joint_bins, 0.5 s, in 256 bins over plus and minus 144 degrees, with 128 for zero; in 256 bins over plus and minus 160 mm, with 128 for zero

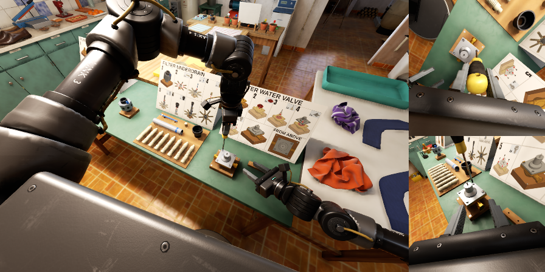R joints 43 45 -92 123 11 -31 -131, 449 -65 132, 55 72 -43, 79 -61 0, 46. L joints 105 7 -112 91 -70 15 99, 536 73 237, 0 0 -100, 96 28 0, 33. Torso joints 816. Base. Camera 121 24 705, 58 20 -79, 32 -95 0

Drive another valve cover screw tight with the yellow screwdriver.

128 128 128 128 128 128 128 108 126 128 130 127 126 127 145 1 128 128 128 128
